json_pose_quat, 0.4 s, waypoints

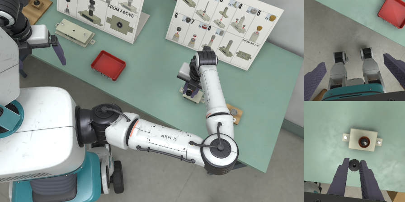R 208 -558 110, 0 -1 -100, -58 -82 1, 24. L 302 -38 285, 0 0 -100, 0 -100 0, 128. Base. Camera -147 -298 1044, 34 -10 -94, -14 -99 6
{"right": {"position": [0.208, -0.558, 0.110], "rotation": [0.004, 0.953, -0.304, 0.000], "gripper": 0.024}, "left": {"position": [0.302, -0.038, 0.285], "rotation": [0.000, -1.000, 0.000, 0.001], "gripper": 0.128}, "base": [0.000, 0.000, 0.000]}

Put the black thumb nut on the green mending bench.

{"right": {"position": [0.192, -0.534, 0.053], "rotation": [0.002, 0.928, -0.373, 0.001], "gripper": 0.017}}
